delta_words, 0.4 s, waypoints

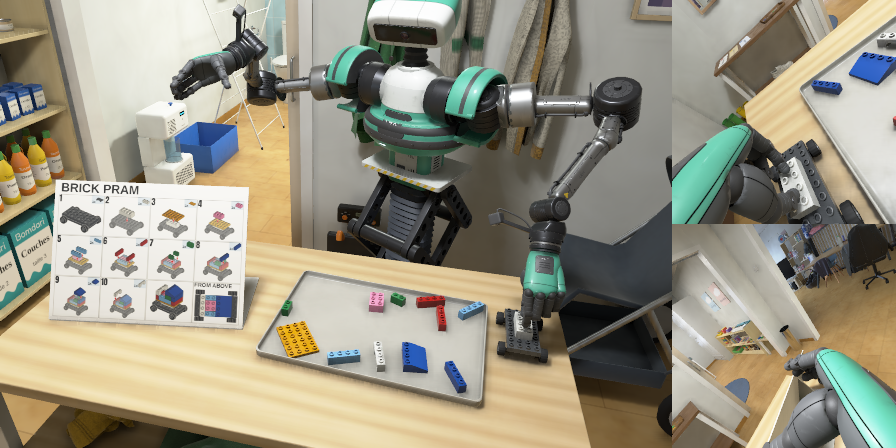R -299 295 1171, 6 34 -94, -100 3 -5, 96, tips 15 -12 123, 21 106 124, 4 106 125, -13 107 122, -28 104 102. L 398 665 827, -2 100 -2, 25 3 97, 9, tips 15 -29 124, 15 -64 125, 6 -44 74, -10 -40 66, -22 -39 60. Camera 732, 1 48 88, 100 -2 0

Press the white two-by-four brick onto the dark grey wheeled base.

R down 1 near 1 tipaway 0 L right 1 up 1 tipaway 0 open 5t500504501i499497500m500500500r500500499l500500500
